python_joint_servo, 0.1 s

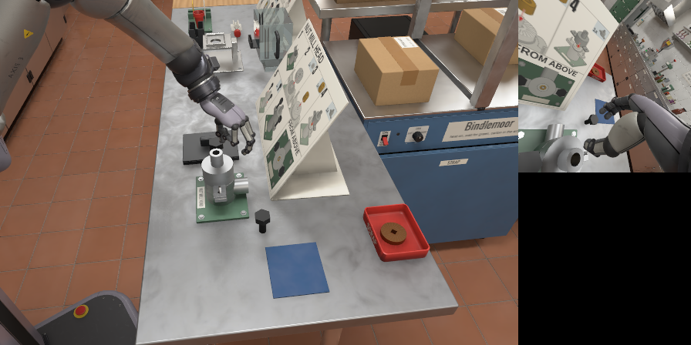R joints 143 8 15 106 109 55 -54, 506 -197 979, 0 0 -100, 37 -93 0, 46, tips 12 10 104, 20 68 105, 5 69 105, -8 34 55. Torso joints 781. Base. Camera 171 -750 1491, 43 60 -68, 81 -59 -1
arm.servo_j([2.488, 0.144, 0.261, 1.844, 1.909, 0.964, -0.937])
arm.gripper.move(0.046)
arm.move_thumb(0.012, 0.010, 0.104)
arm.move_index(0.020, 0.068, 0.105)
arm.move_middle(0.005, 0.069, 0.105)
arm.move_ring(-0.008, 0.034, 0.055)
torso.move(0.781)
base.move(0.000, 0.000, 0.000)

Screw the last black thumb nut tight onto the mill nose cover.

arm.servo_j([2.535, 0.228, 0.169, 1.946, 1.700, 0.792, -1.020])
arm.gripper.move(0.047)
arm.move_thumb(0.013, 0.010, 0.104)
arm.move_middle(0.005, 0.070, 0.105)
arm.move_ring(-0.008, 0.033, 0.055)
